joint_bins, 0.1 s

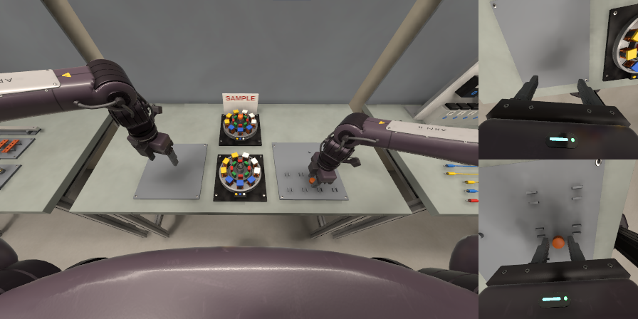R joints 99 58 -124 105 -64 -2 46, 433 -302 15, -1 0 -100, -100 1 1, 37. L joints 121 54 -126 112 -73 12 -50, 448 264 144, 1 0 -100, -25 -97 0, 80. Torso joints 779. Base. Head 0 55. Camera 127 0 610, 56 0 -83, 0 -100 0

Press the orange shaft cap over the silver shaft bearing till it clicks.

128 128 128 128 128 128 128 0 128 128 128 128 128 128 128 185 128 128 128 128 128 128
